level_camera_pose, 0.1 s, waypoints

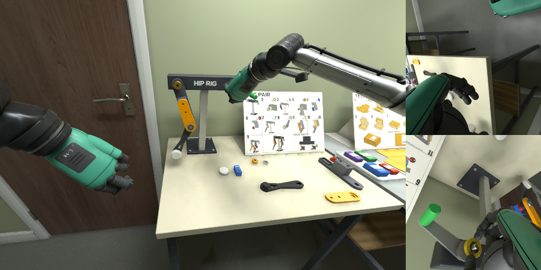R 114 92 543, -19 0 98, -34 94 -7, 14, tips 17 26 107, 17 66 108, 6 45 63, -10 43 56, -22 42 51. L -199 246 254, -10 70 70, -81 -47 35, 52, tips 15 -13 125, 24 -80 126, 6 -81 125, -10 -40 66, -21 -39 59. Base. Camera 408, 2 48 88, 100 -4 0
R528523386481500598466594493014t500500500i500500500m500500500r500500500l500500500 L450562314490570570419453535052t500500500i500500500m500500500r500500500l500500500 B500500500

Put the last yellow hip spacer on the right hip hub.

R528523387482501598466594493000t501510496i502488494m500499501l501499501 L450561314490570570419453535053
